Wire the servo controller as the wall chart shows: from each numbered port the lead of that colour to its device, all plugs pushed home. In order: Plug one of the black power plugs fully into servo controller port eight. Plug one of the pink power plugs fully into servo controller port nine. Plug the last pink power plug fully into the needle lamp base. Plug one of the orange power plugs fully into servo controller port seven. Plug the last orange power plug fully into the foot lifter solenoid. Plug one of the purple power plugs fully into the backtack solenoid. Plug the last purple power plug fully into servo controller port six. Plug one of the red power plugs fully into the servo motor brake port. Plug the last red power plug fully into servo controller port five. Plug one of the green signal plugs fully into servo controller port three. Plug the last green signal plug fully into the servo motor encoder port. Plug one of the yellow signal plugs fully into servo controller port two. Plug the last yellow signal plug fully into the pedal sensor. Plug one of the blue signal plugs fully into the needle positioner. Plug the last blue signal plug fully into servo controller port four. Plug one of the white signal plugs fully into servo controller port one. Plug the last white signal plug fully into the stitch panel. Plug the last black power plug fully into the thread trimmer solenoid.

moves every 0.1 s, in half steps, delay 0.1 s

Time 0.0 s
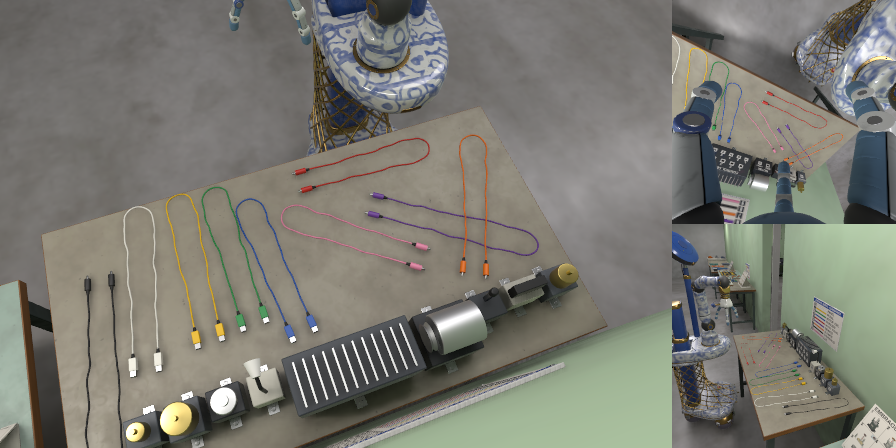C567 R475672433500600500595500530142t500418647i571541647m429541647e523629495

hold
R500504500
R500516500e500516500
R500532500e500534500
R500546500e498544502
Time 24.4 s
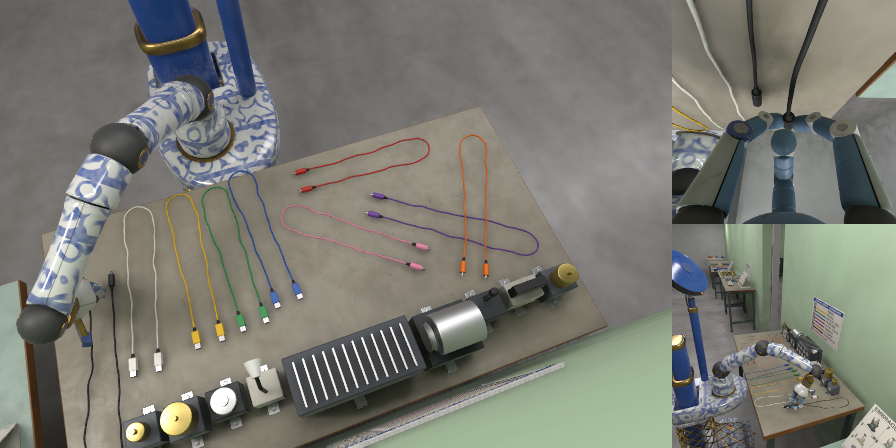C567 R370758322478584549404473504014t500493646i510513642m518490595e408686366

R548482498500462500500
R548484498500462500500
R548484500500462500500
R548486498500462500500
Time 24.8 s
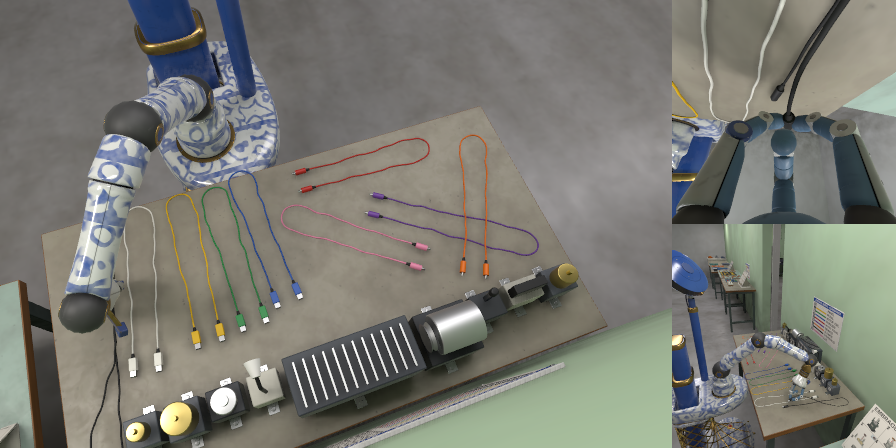C567 R379754322467584543406473480014t500493646i510513642m518490595e416678372

R550488498500462500500
R550490498500464500500
R550490498500462500500
R550490498500462500500e512478529
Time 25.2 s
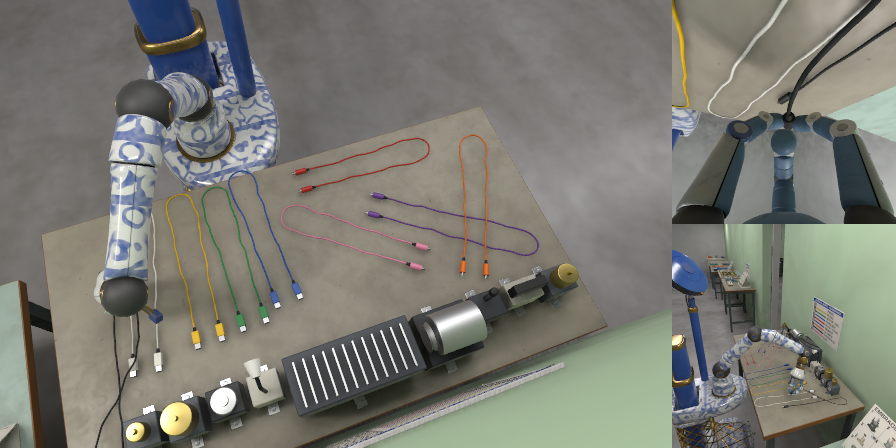C567 R390751321455584530417473451014t500493646i510513642m518490595e422672379

R550492498500462500500
R548492498500464500500
R550492498500462500500
R550492498500462500500
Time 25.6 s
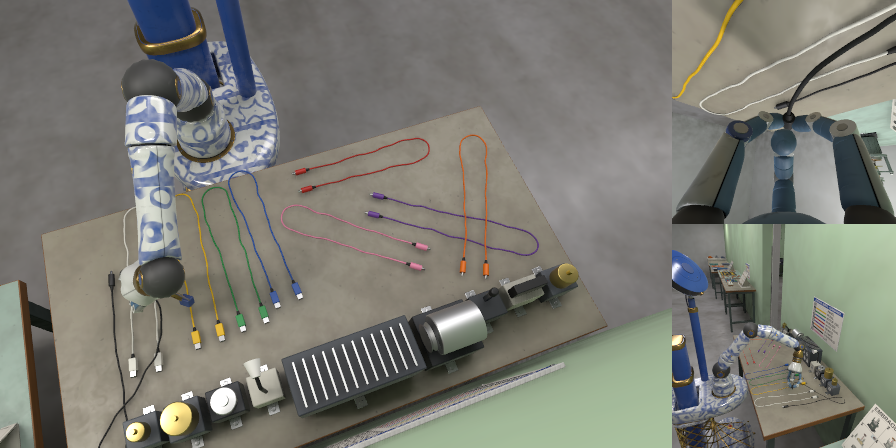C567 R400749320448584516434473430014t500493646i510513642m518490595e425667386

R550494498500462500500
R550494496500462500500
R550494496500462500500
R550494498500462500500
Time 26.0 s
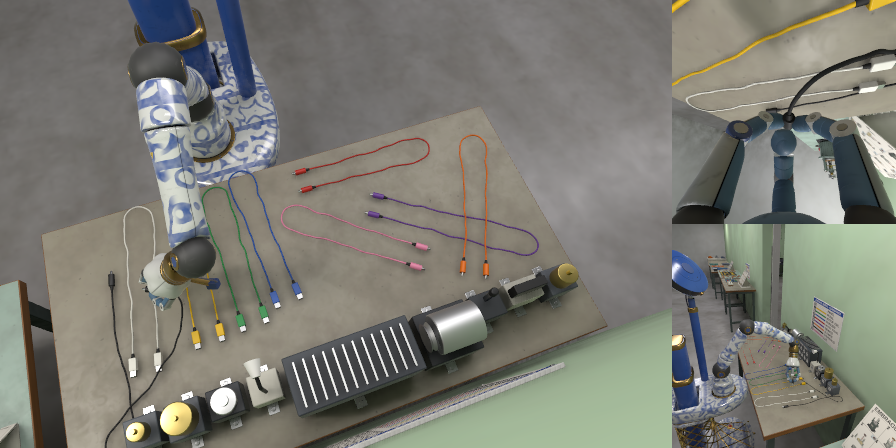C567 R410748319445584503453472416014t500493646i510513642m518490595e427664392

R550494498500462500500
R552494496500462498500
R552494496500462498500
R550496498500462500500
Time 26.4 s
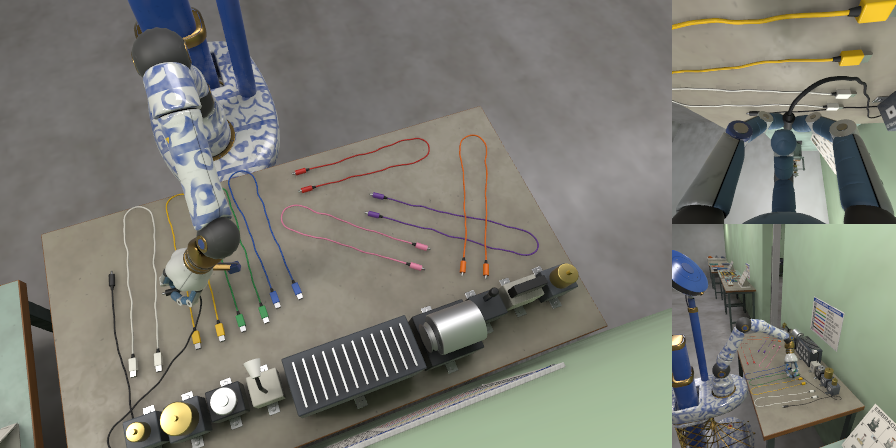C567 R422747318447584486482472406014t500493646i510513642m518490595e429661397

R550496498500462500500
R550496496500462500500
R552496496500462500500
R552496496500462500500
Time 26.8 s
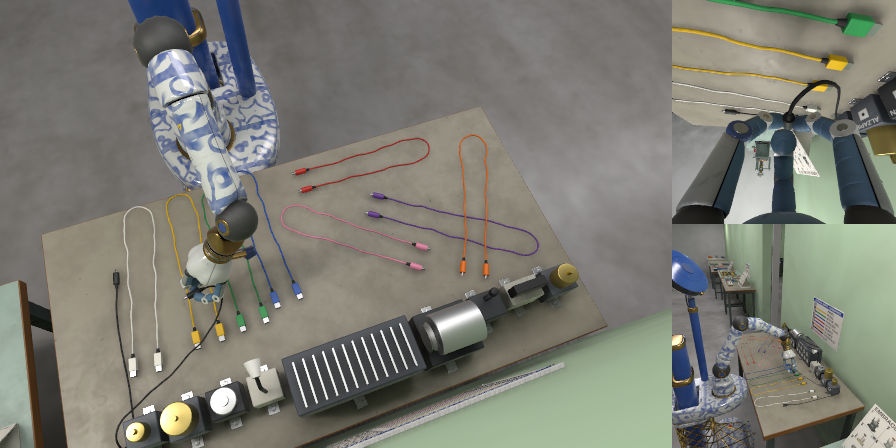C567 R433746317453584471509473404014t500492646i510513642m518490595e429659401

R552496498500462498500
R552496498500462498500
R552496496498462500500
R550496496498462500500
